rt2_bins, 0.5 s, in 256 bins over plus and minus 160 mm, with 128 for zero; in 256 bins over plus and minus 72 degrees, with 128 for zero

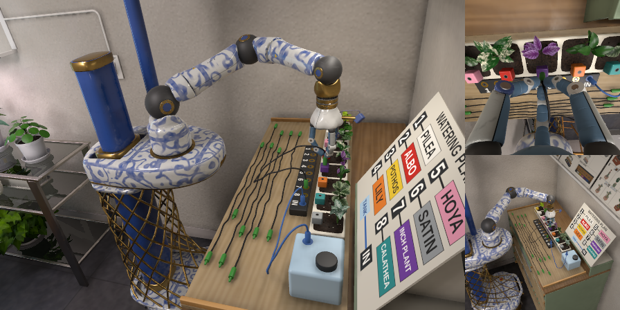R 580 4 132, 0 -2 -100, -56 -83 2, 7, tips 0 -13 145, 10 5 146, -10 5 146. Base. Camera 622 -910 661, -31 81 -50, 95 29 -11

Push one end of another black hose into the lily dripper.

0 129 129 141 128 128 128 195 128 120 128 135 132 128 121 132 128 128 128 128
